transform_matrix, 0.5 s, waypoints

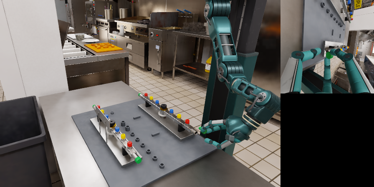R 385 318 107, 34 -77 -53, -37 -63 68, 27, tips 0 -29 152, 16 9 156, -16 9 156. Base. Camera 937 762 571, -44 -80 -41, -88 48 0
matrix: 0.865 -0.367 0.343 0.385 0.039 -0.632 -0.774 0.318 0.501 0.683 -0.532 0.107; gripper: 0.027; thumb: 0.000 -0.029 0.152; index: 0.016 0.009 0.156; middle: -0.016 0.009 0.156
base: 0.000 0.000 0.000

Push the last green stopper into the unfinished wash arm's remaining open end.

matrix: 0.867 -0.363 0.340 0.383 0.006 -0.676 -0.737 0.313 0.497 0.641 -0.584 0.077; gripper: 0.012; thumb: 0.000 -0.030 0.152; index: 0.000 0.000 0.149; middle: 0.000 0.000 0.149
